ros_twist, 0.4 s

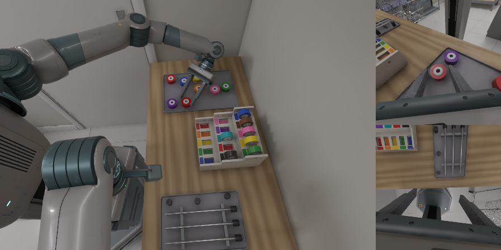R 443 -5 1061, 0 0 -100, 0 -100 0, 128. L 512 471 832, -44 -63 -64, -82 57 1, 60. Base. Camera 600 -58 1556, -8 47 -88, 99 11 -3

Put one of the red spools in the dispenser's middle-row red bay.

right_twist: {linear: {x: 0.000, y: 0.000, z: 0.000}, angular: {x: 0.00, y: 0.00, z: 0.00}}
right_gripper: {position: 0.128}
left_twist: {linear: {x: -0.001, y: 0.002, z: -0.013}, angular: {x: 0.00, y: 0.00, z: 0.00}}
left_gripper: {position: 0.060}
cmd_vel: {linear: {x: 0.000, y: 0.000}, angular: {z: 0.000}}
